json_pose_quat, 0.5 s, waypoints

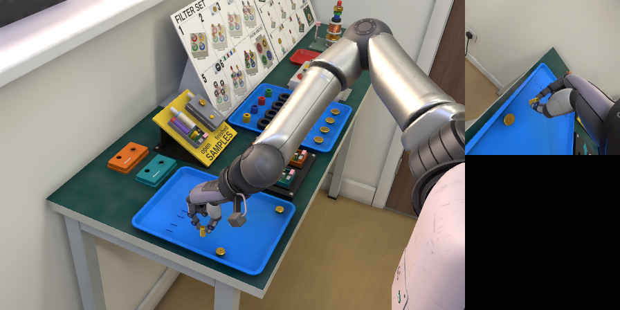R 444 -175 44, 1 0 -100, 98 -18 1, 1, tips 13 29 104, 14 49 105, 6 37 56, -8 35 50. Base. Camera 259 443 697, 17 -78 -60, -96 -26 6
{"arm": {"position": [0.444, -0.175, 0.044], "rotation": [0.003, 0.768, 0.640, 0.001], "gripper": 0.001, "thumb": [0.013, 0.029, 0.104], "index": [0.014, 0.049, 0.105], "middle": [0.006, 0.037, 0.056], "ring": [-0.008, 0.035, 0.050]}, "base": [0.000, 0.000, 0.000]}

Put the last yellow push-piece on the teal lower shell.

{"arm": {"position": [0.394, -0.271, 0.088], "rotation": [0.002, 0.768, 0.640, 0.001], "thumb": [0.014, 0.034, 0.103], "index": [0.014, 0.043, 0.103]}}
